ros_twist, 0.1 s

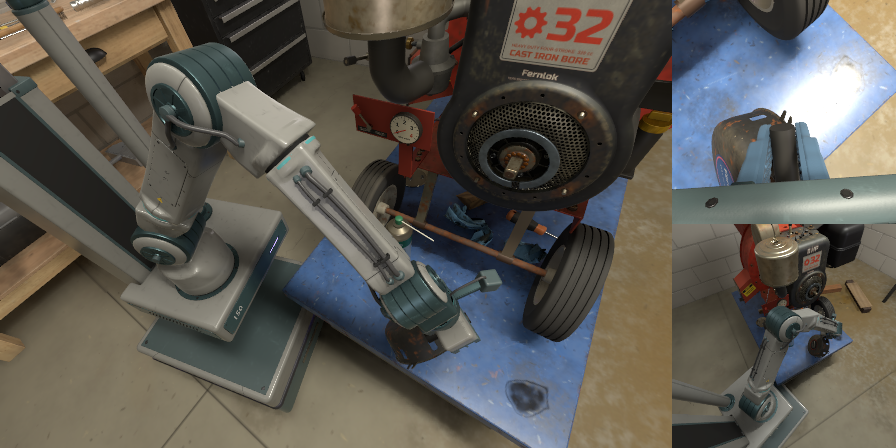R 653 14 194, 40 26 -88, 60 -80 3, 20. Base. Camera 580 -220 775, -31 54 -78, 94 32 -15

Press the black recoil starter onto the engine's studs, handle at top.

twist: {linear: {x: -0.003, y: 0.012, z: 0.002}, angular: {x: -0.05, y: 0.00, z: 0.08}}
gripper: {position: 0.015}
cmd_vel: {linear: {x: 0.000, y: 0.000}, angular: {z: 0.00}}
